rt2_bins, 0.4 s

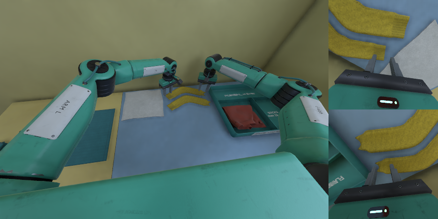R 682 -370 52, 0 1 -100, 39 92 0, 38. L 689 -114 48, 0 0 -100, -45 89 0, 40. Base. Head -8 52. Camera 131 -13 586, 61 -8 -79, -14 -99 0

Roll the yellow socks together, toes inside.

0 131 129 122 128 127 119 166 130 123 124 128 128 127 163 128 128 128 128 128
